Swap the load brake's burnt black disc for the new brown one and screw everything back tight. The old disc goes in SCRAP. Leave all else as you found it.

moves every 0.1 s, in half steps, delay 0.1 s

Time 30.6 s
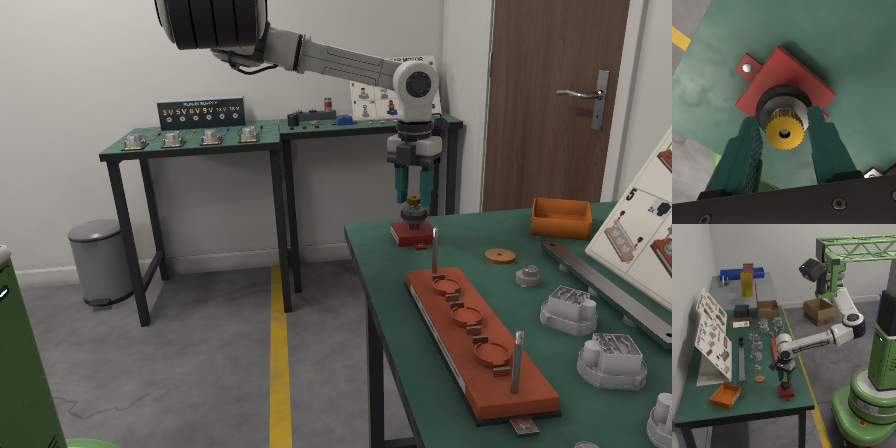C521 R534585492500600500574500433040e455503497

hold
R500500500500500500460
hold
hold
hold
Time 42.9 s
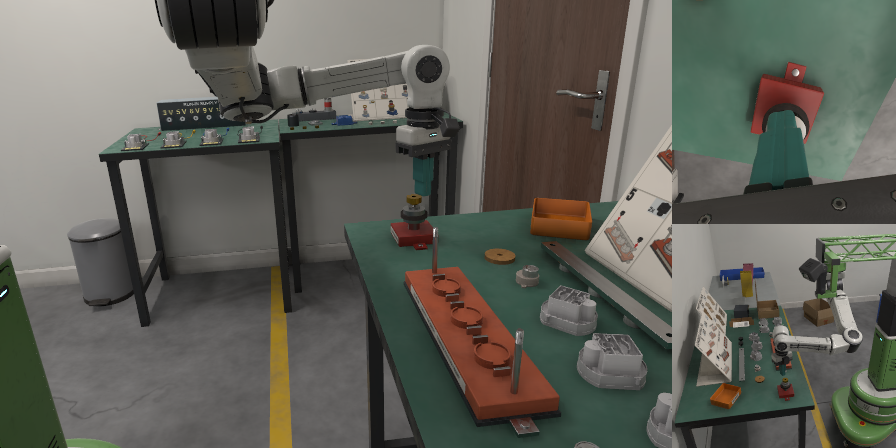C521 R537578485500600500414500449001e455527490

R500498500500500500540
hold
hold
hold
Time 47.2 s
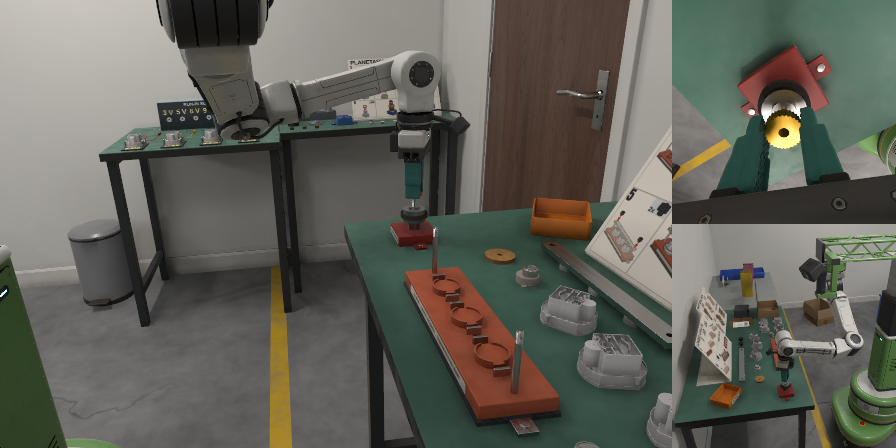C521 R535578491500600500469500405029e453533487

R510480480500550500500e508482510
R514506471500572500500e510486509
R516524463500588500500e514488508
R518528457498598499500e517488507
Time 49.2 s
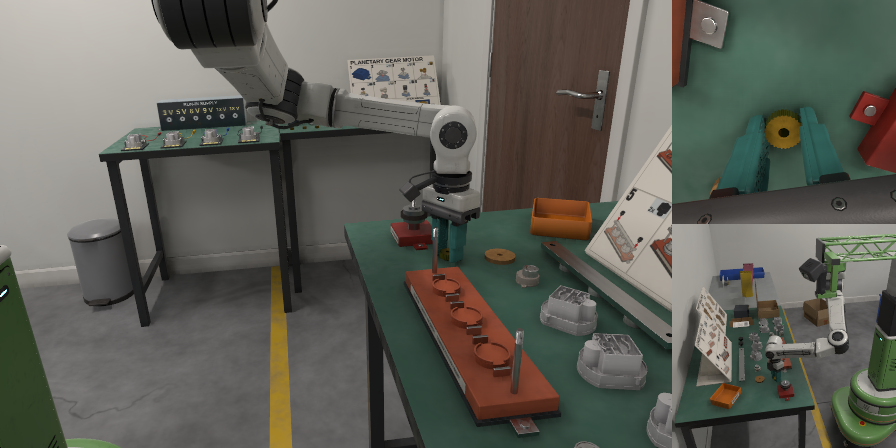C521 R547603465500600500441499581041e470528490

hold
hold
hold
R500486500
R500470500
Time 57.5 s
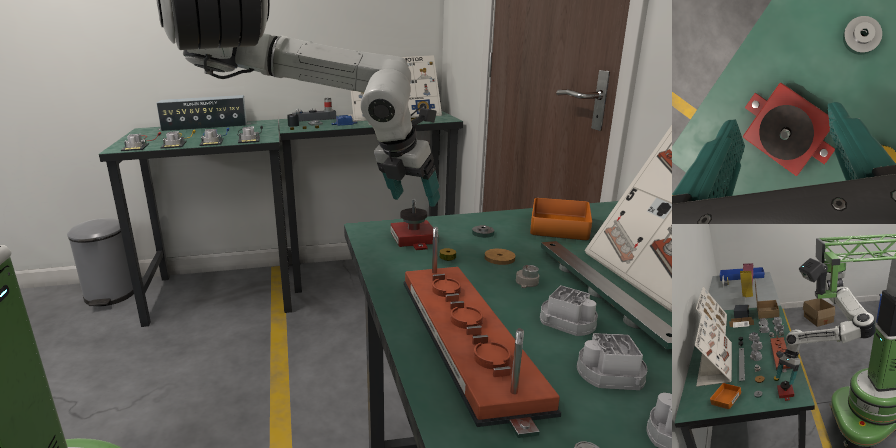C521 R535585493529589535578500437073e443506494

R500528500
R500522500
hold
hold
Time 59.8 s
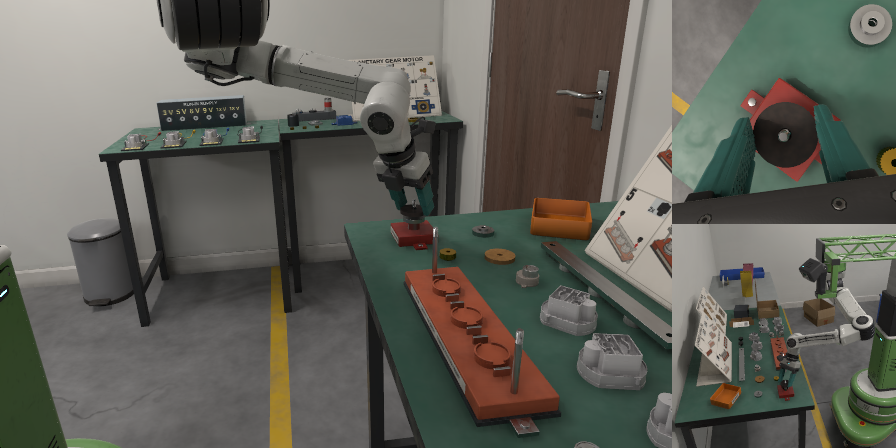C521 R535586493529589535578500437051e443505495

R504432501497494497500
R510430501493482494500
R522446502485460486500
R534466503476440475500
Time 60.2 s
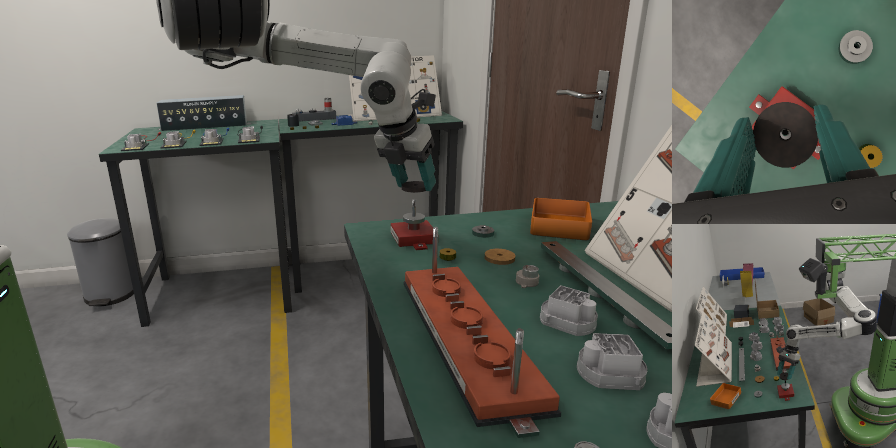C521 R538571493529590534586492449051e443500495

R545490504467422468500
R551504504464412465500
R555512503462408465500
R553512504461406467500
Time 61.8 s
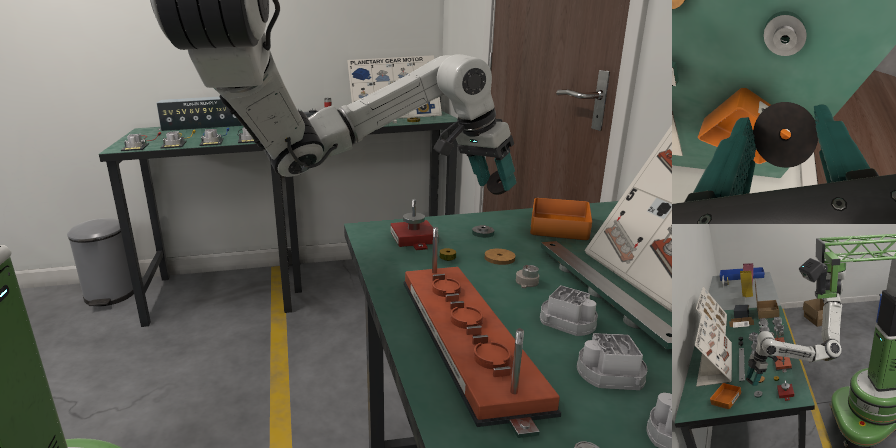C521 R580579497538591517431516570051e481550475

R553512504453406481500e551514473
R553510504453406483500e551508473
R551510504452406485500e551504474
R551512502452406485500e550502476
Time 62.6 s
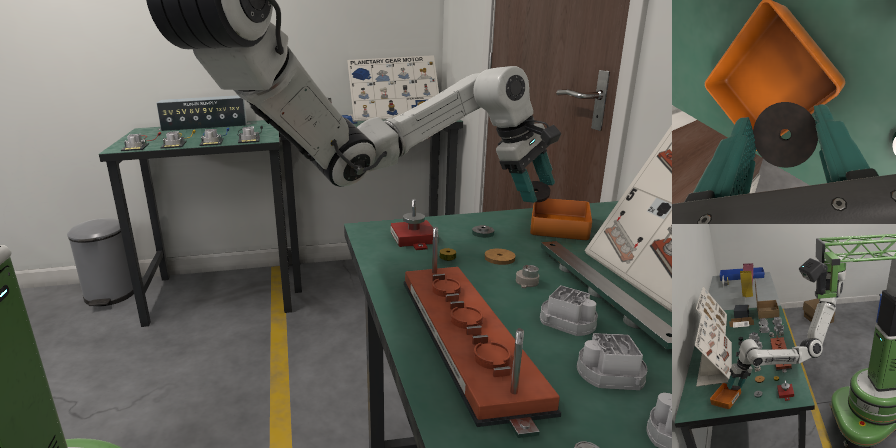C521 R604585499542590507443532424051e503550465

R551510504451412491500
R547508503457418492500
R534504503466438495500
R522502502478460498500
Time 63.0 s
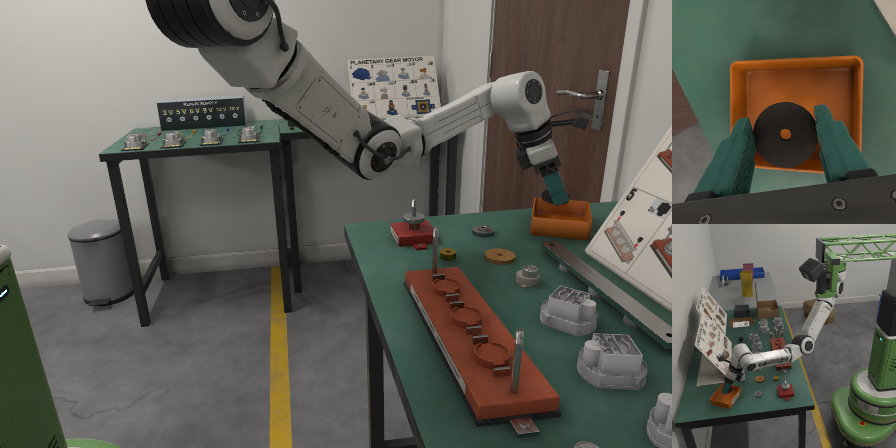C521 R613588499545589502496505400051e512546462

R512498503490480499500
hold
R499498502501498498500
hold
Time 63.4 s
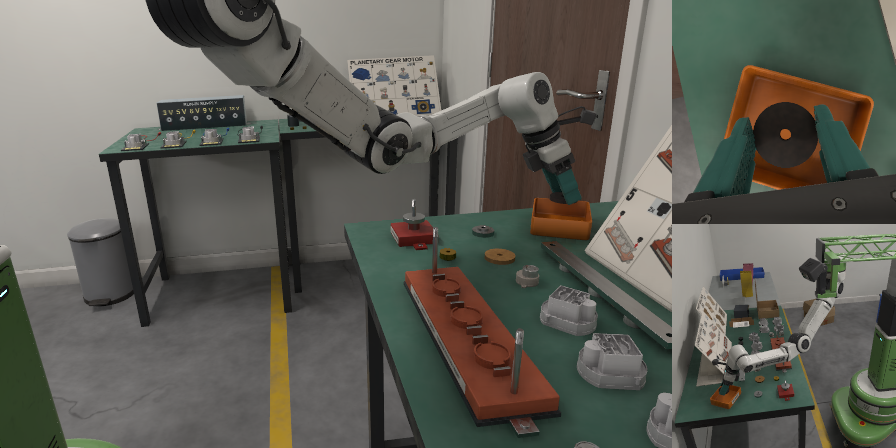C521 R615587499545589502505500400051e514545462

hold
R501508498
R504522495
R504538493
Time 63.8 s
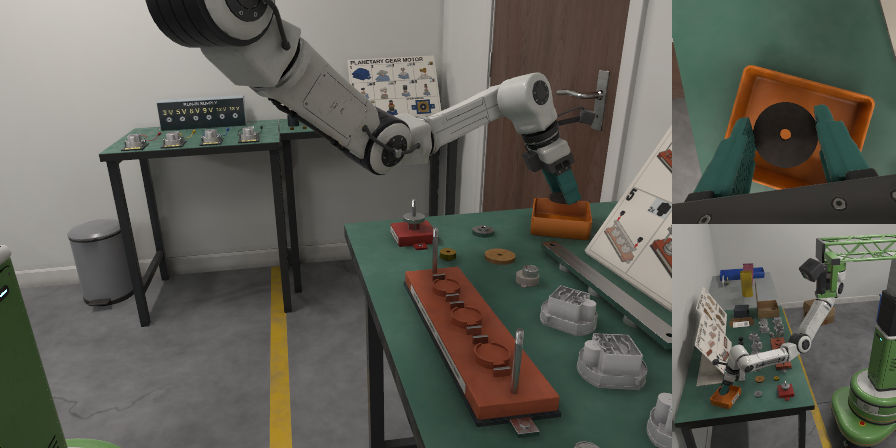C521 R615590499545589502505500400051e514546461

R504546493
R503544497
R502534499e502500501
R500524500
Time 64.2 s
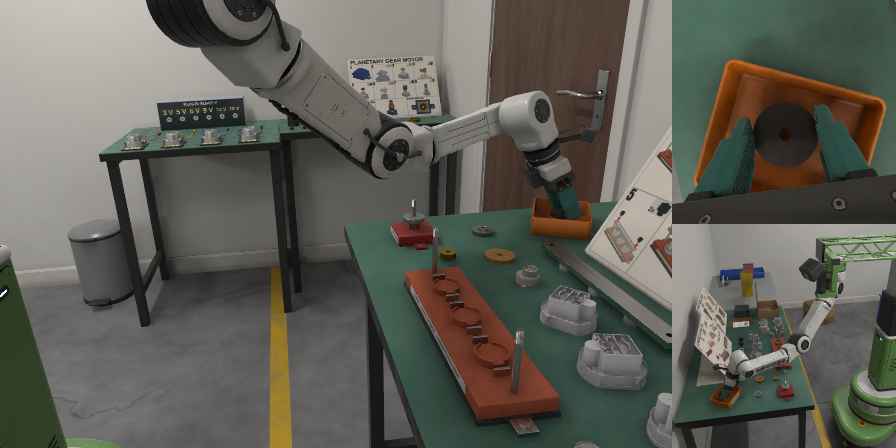C521 R616598498545589502505500400051e514547460

R498518499500500500512
hold
R500502500
hold
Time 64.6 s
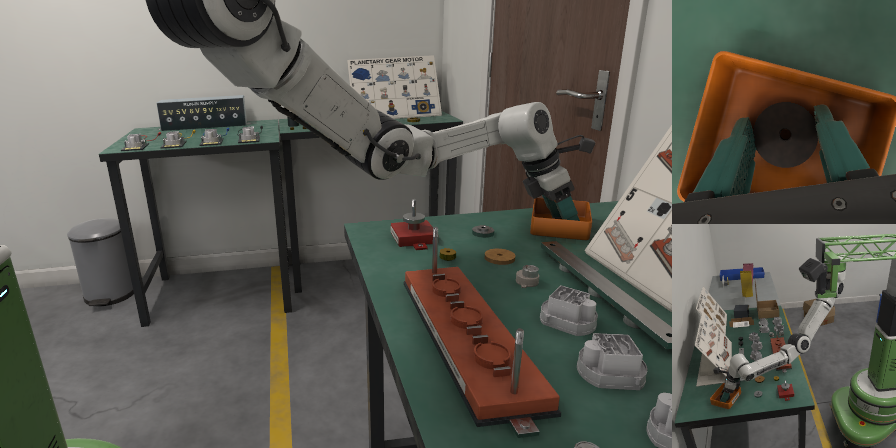C521 R616601498545589502505500400059e514547460

hold
hold
hold
hold
R500486500
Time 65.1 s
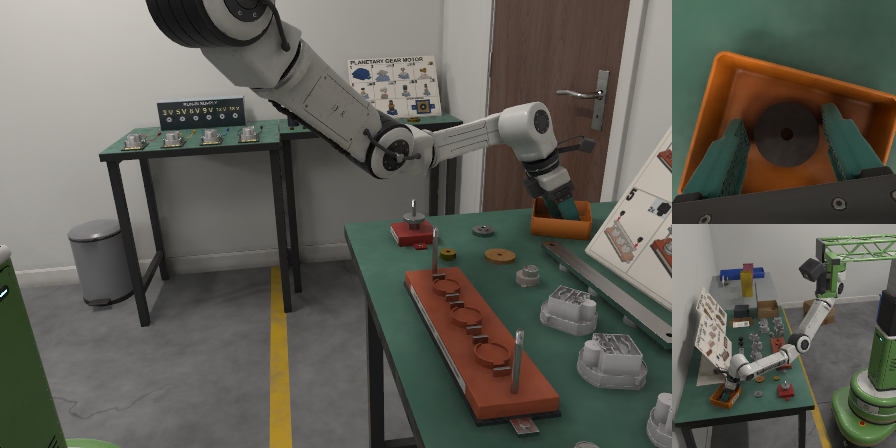C521 R616601498545589502505500400063e514547460

R500470500
R500450500
R499438498502504501500
R493428496510520501500
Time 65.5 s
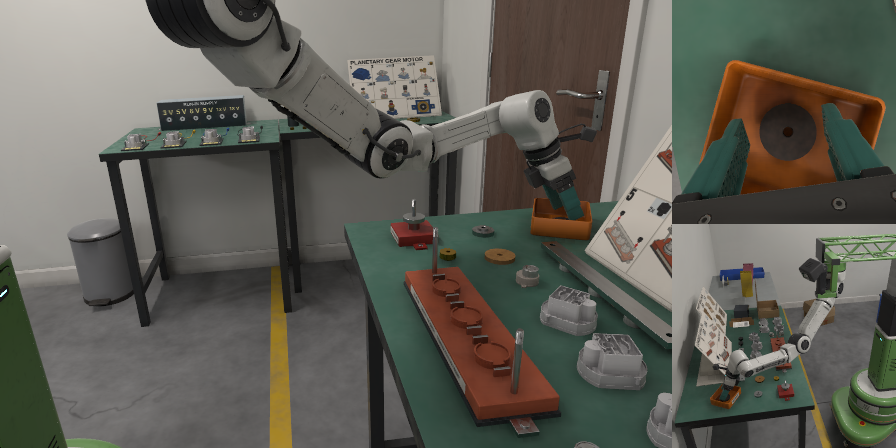C521 R616592498545589503504501400063e514546461

R488428492522538502510
R481448486534562503500e480498519
R477472479544582506500e472504517
R470494479548590507500e469512514
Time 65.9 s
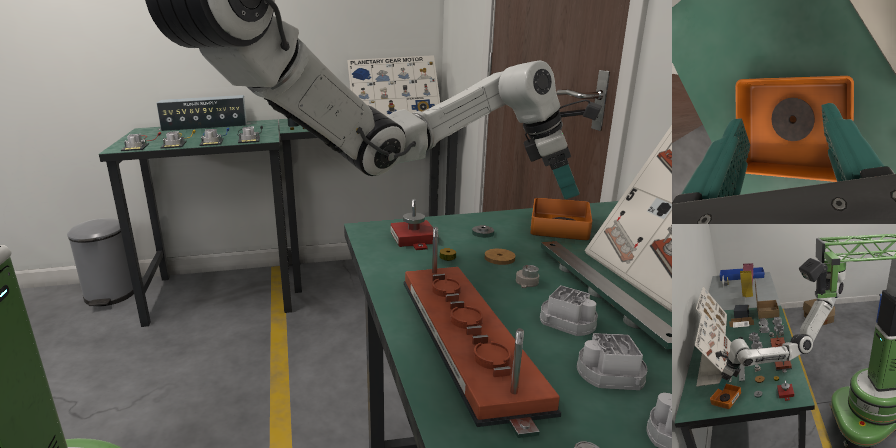C521 R612581495544589505463523410068e509546464

R471504478550592507500e468514512
R470508479549594509500
R471508478547594509500
R471508478547594511500
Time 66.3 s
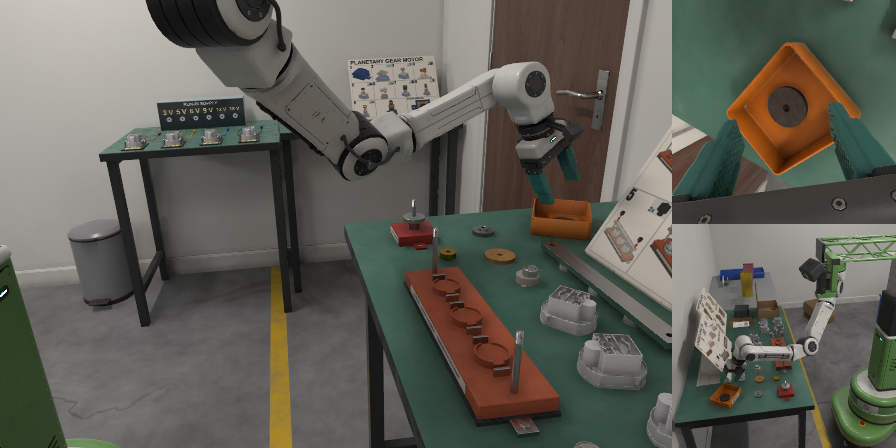C521 R605583490543590508414543474073e502549466

R471508478549594511500e468502518
R473506478548594513500e469496523
R470506479546594513500e469496521
R471508478546594515500e469494521
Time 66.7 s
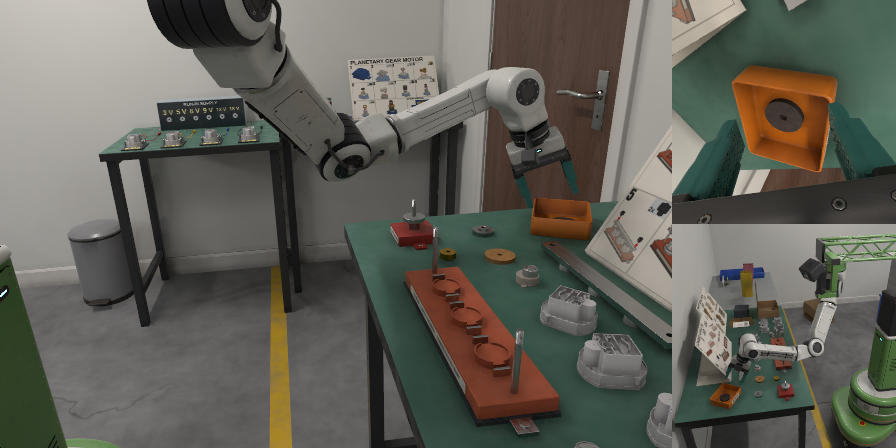C521 R600584486541591511415533540073e496550470

R470508479546594515500e471490523
R473508478546596515500e473486524
R473506478543596516500e474482526
R471506478545594517500e476476527
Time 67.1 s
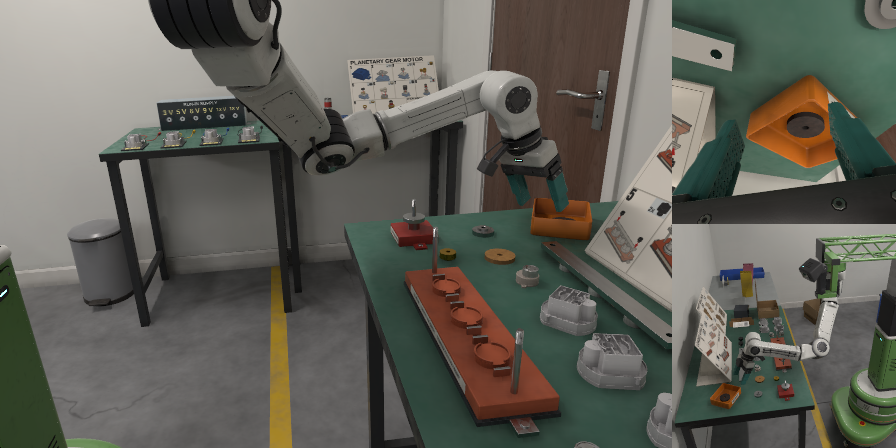C521 R594586481539591514461503592073e489547475

R470506479545594518500e478472529
R471506478543596518500e481468530
R473508478542596520500e483464531
R470508479542594520500e485458531
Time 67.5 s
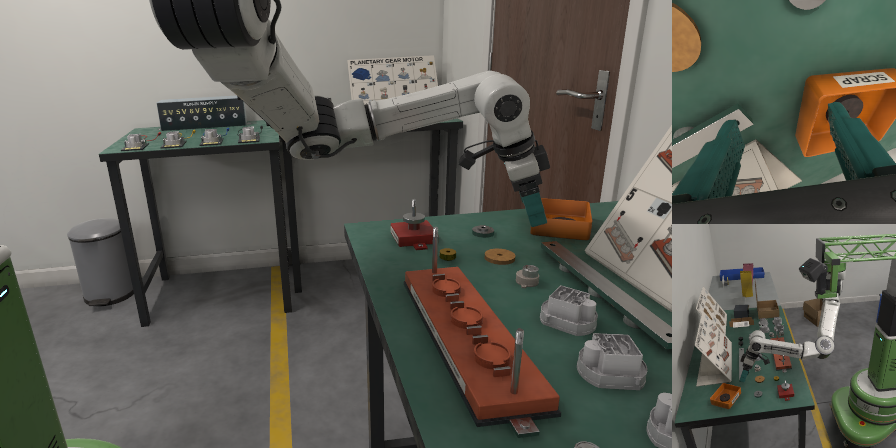C521 R588587477537591517530471591073e485541481

R471508478542594520500
R471506478542594522500
R473506478542596522500
R472508480541596524500
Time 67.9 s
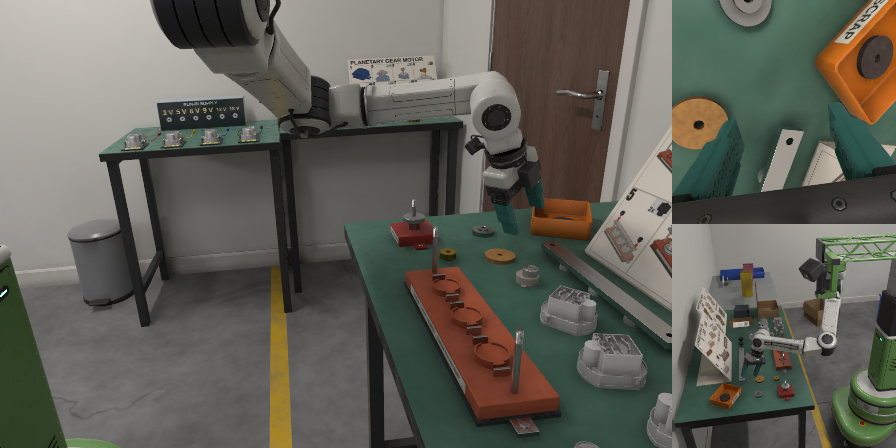C521 R582589472535591520583459539073e483531487

R471508478541594524500e510436525
R471506478541594526500
R471506478539594525500
R473506478536592527500
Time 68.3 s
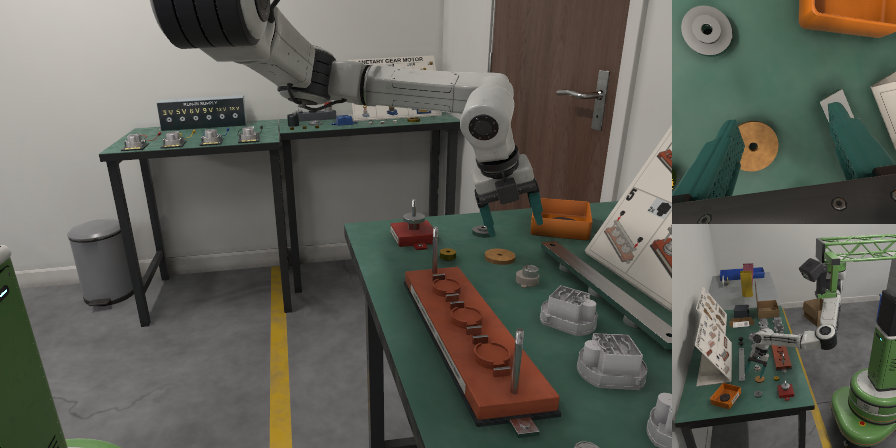C521 R576591467534591523591475465073e485517492

R474506481535584524500
R481504485528566520500
R486502490517544513500
R493500494509522506500
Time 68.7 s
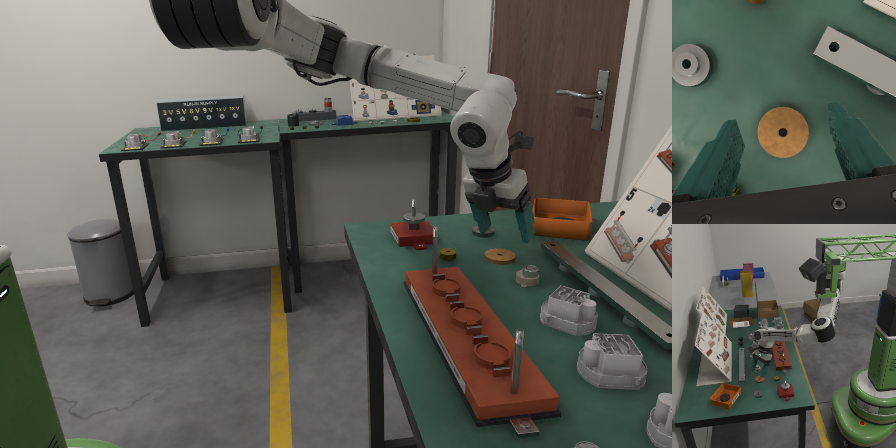C521 R572592464532591526563500422073e490508493

hold
R500500500
hold
hold
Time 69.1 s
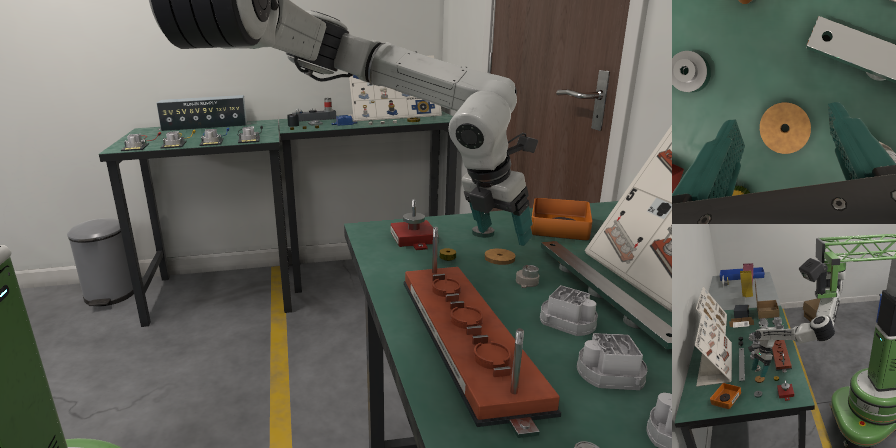C521 R572592464532591526562500422073e490507493

R499512502
R499526504
R499536504
R499538502
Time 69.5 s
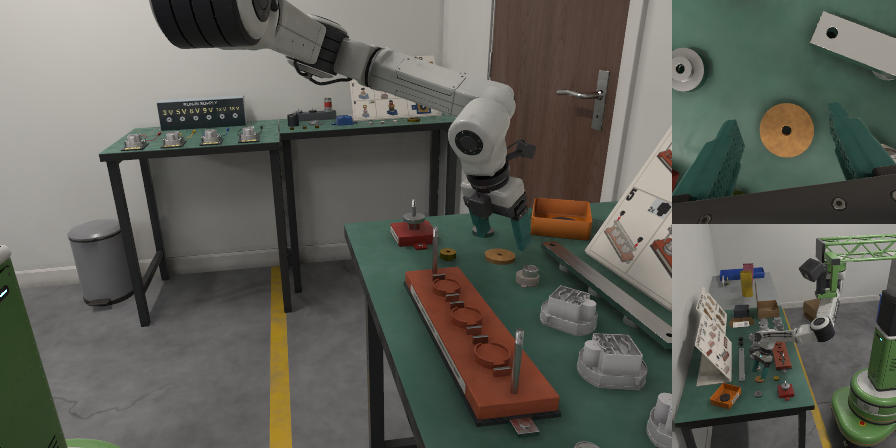C521 R572597464532591526562500422073e490510492

R499534502
R500524500
R498512499
hold
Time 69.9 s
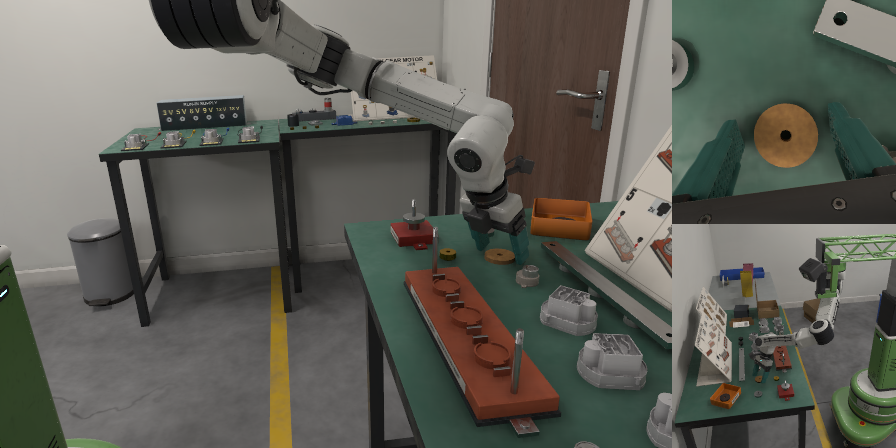C521 R572602464532591526562500422073e490513492

hold
R500500500500500500460
R500500500500500500460
R500498500500500500460
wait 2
R500500500500500500460
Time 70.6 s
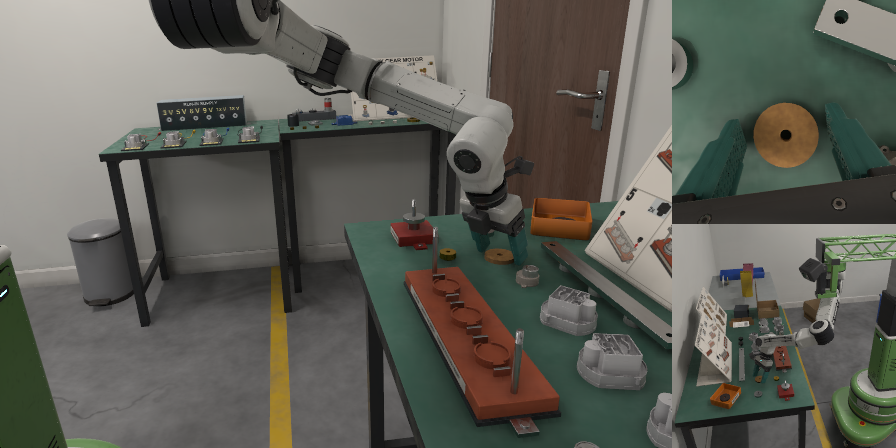C521 R572602464532591526562500422060e490513492

R500500500500500500460
R500500500500500500490
R500500500500500500490
R500500500500500500490
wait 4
R500486500
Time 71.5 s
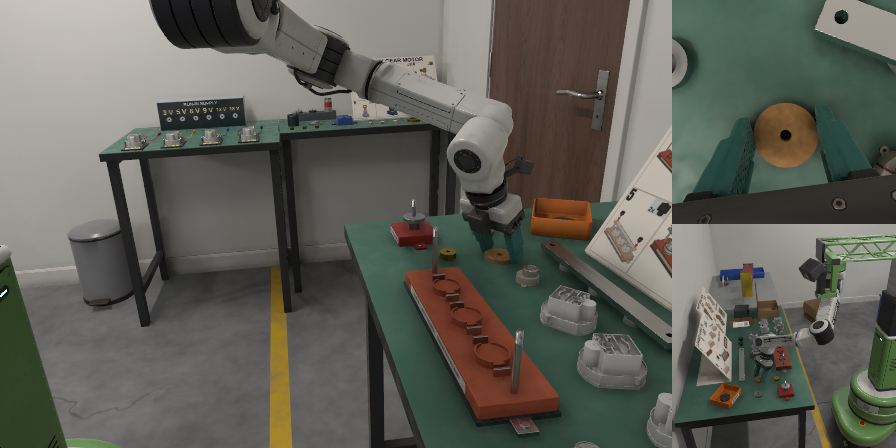C521 R572602464532591526562500422053e490513492

R498470501
R490448508500498500500
R479434517499496502500
R459430535499492502500e438476520
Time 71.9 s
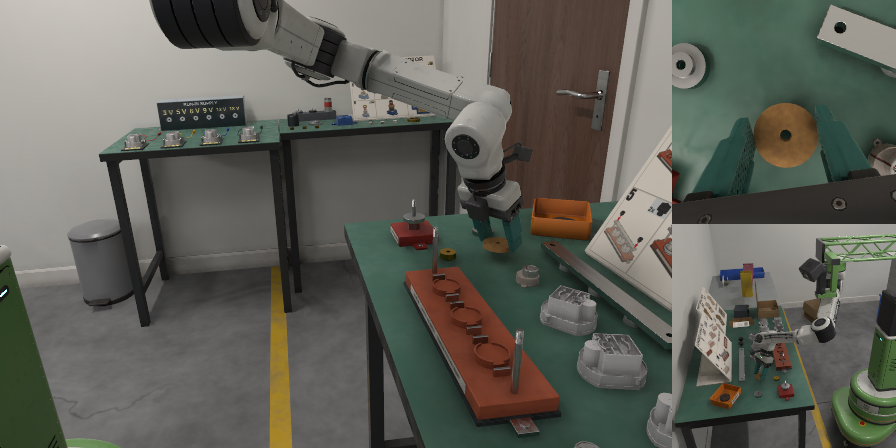C521 R569592466532591526563500423053e487507494

R439438550500490500500e411484521
R425446560500488500500e391494518
R422448566500486500500e389494511
R422452566500484500500e395484506
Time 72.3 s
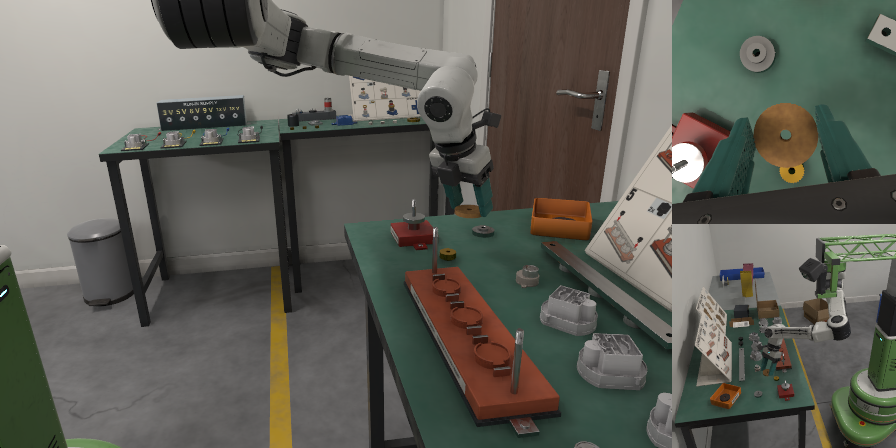C521 R555580478529591528570500428053e466505497

R422454566500486500500
R428462559500488500500
R439478550500490500500
R457506536500492500500
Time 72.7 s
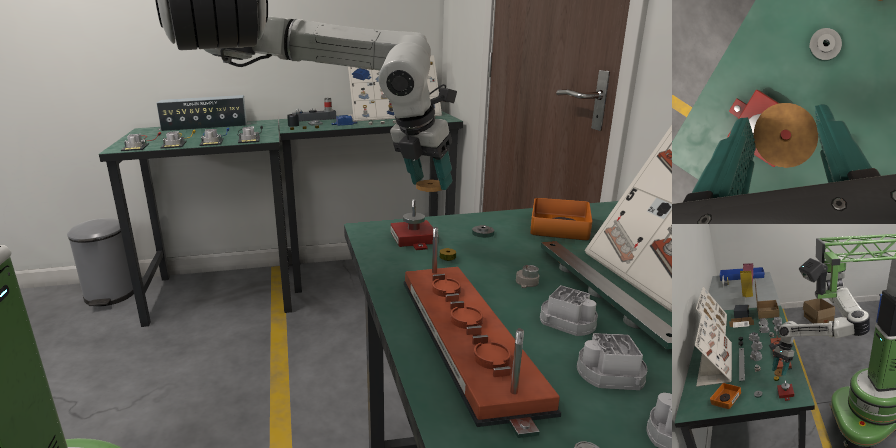C521 R540573490527591531576500435053e447499496

R471528523500494500500
R486536513
R495532505
R499518502
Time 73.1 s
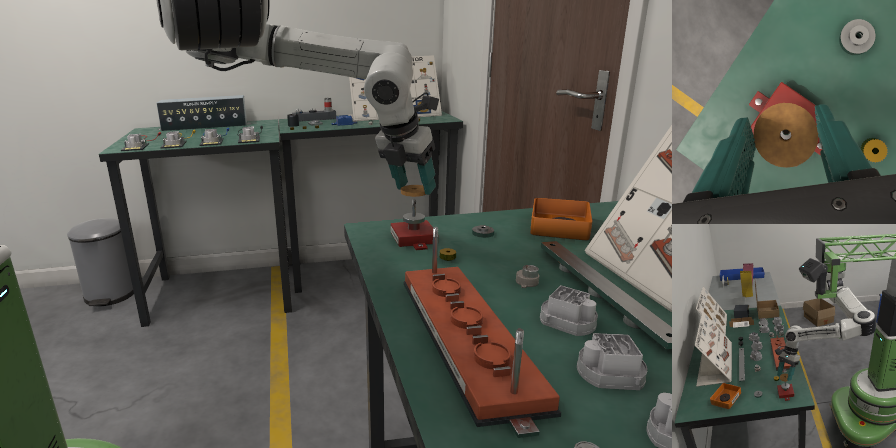C521 R536579493526591532578500437053e443502495

hold
hold
hold
R501506498
R499512496
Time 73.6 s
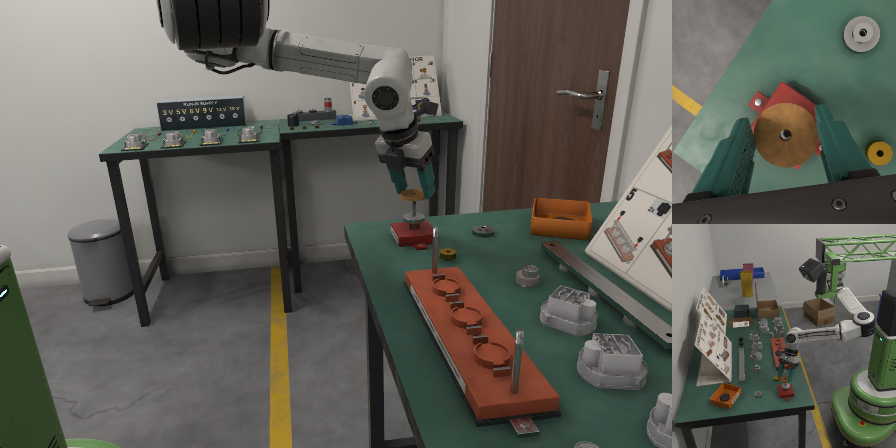C521 R536580493526591532578500437053e444503495

R501518498
R500520500
R500530500
R499536498
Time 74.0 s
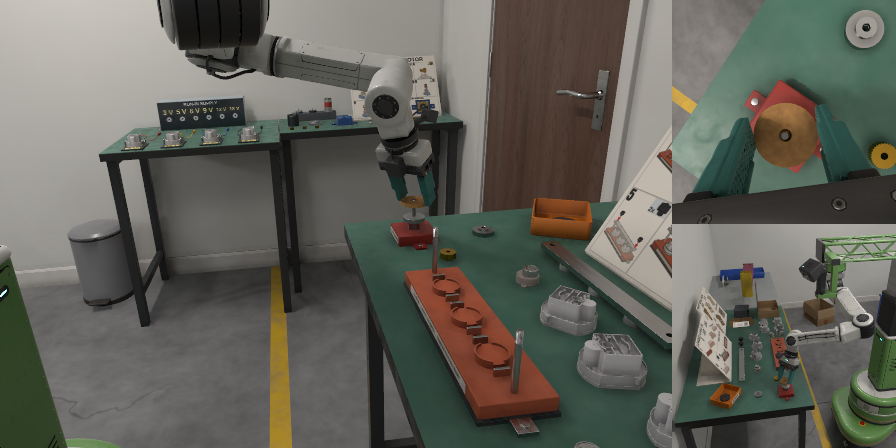C521 R536586493526591532578500437053e444506495

R500532500
R500522500500500500515
R500512500
hold
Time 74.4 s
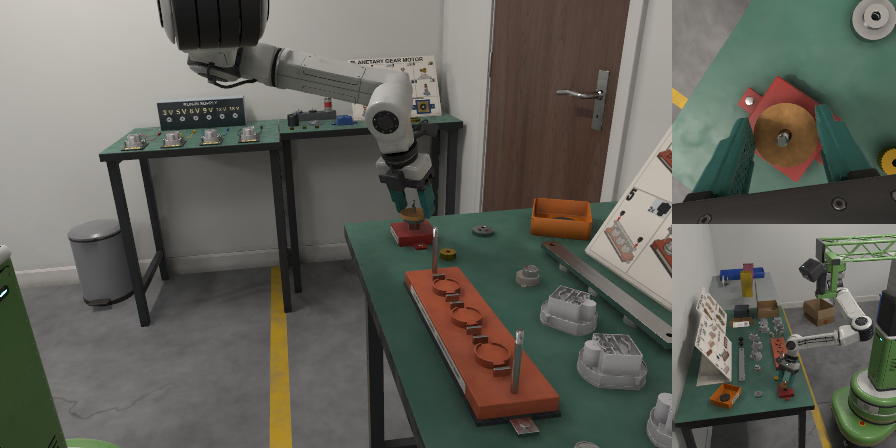C521 R536590493526591532578500437053e445509494

hold
hold
hold
hold
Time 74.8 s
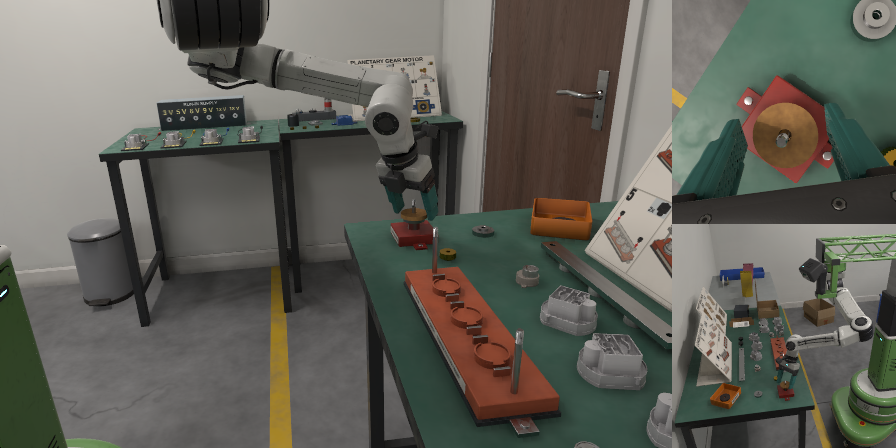C521 R536590493526591532578500437068e445509494

hold
R500484500
R500468500
R500452500
R502444499
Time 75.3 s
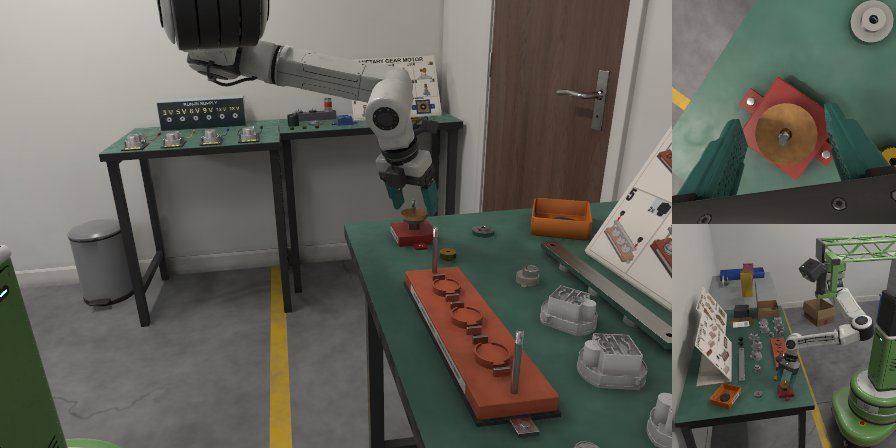C521 R536586493526591532578500437068e444505495

R516450500500502500500
R533466501500506500494
R558496501500510500500
R578522503500512500500
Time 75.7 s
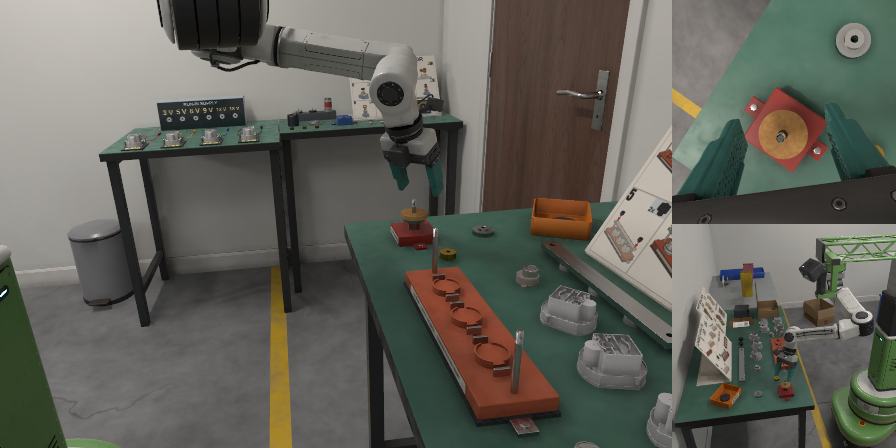C521 R540577493527591531576500435068e450501496

R595542503500514500500
R601548503502516499500
R596546504502514499500
R584540502501512498500
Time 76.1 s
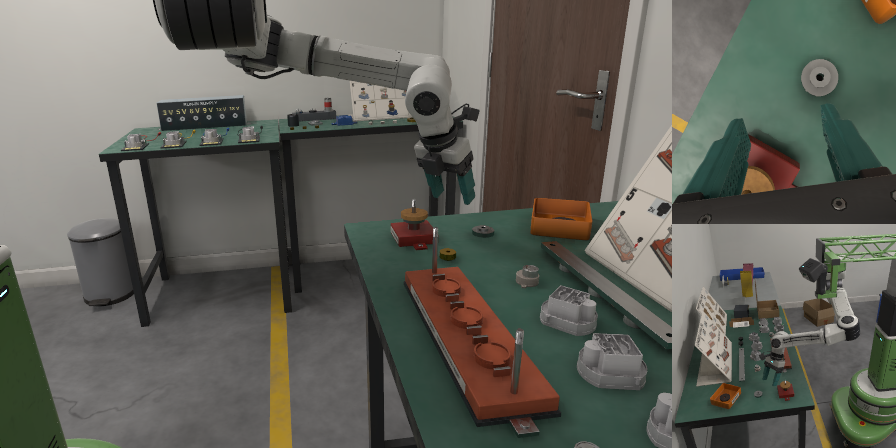C521 R560586494530591528569500427062e468508496

R560528502501510498500
R539516502
R518506501501504498500
R506502500501502498500
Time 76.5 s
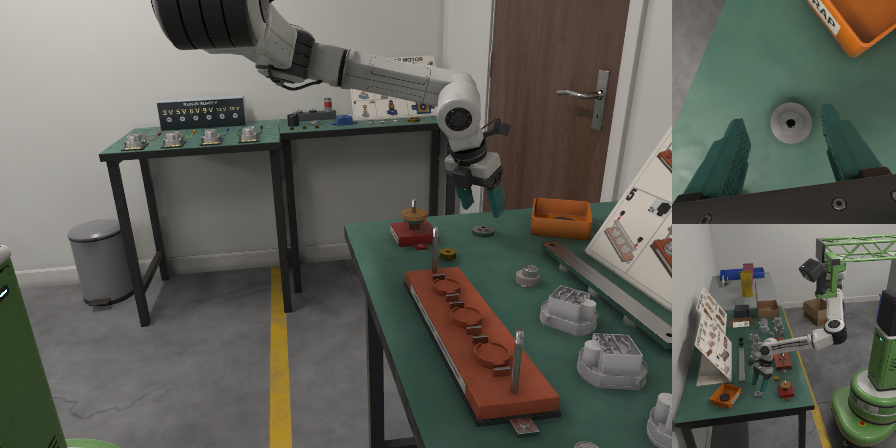C521 R572591495532591527565500424062e476511495

hold
hold
hold
R500512500
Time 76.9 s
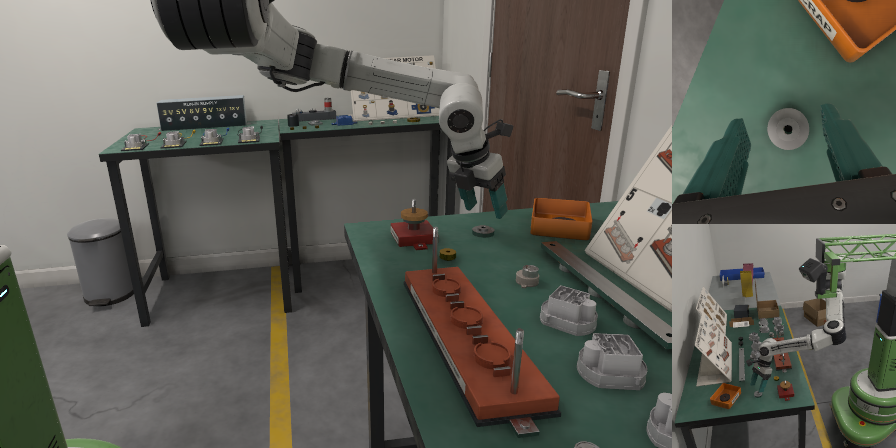C521 R572591495533591527564500423062e476512495

R500528500
R500540500
R498542499
R498534499
